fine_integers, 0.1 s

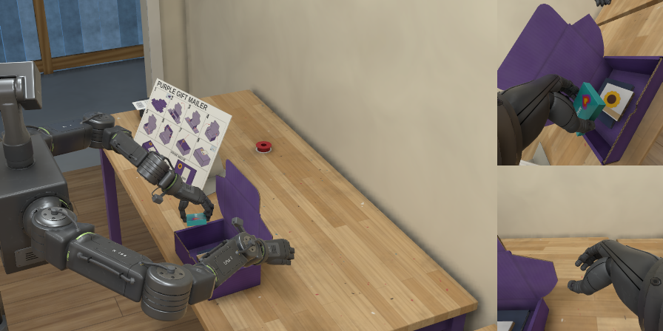R 613 -226 970, 29 63 -72, 94 -33 9, 29, tips 13 19 105, 18 60 105, 3 61 105, -10 61 102, -23 63 92. L 505 45 942, 11 6 -99, -92 39 -8, 49, tips 12 -9 105, 17 -71 105, 3 -70 105, -11 -66 103, -23 -67 91. Base. Camera -128 -1585 2118, 38 78 -50, 90 -44 0
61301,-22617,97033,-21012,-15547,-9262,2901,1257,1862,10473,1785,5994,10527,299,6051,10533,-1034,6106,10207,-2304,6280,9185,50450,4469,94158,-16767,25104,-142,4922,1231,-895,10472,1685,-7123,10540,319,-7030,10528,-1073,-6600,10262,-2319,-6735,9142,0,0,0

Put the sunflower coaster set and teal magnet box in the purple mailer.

61304,-22726,97043,-21003,-15556,-9270,2968,1245,1798,10485,1783,5988,10542,288,6082,10541,-1038,6185,10206,-2309,6261,9186,51698,771,91707,-17418,23404,2316,3426,1222,-3894,9776,1718,-6056,10457,310,-5528,10059,-1006,-6169,10230,-2316,-6721,9143,13,0,0
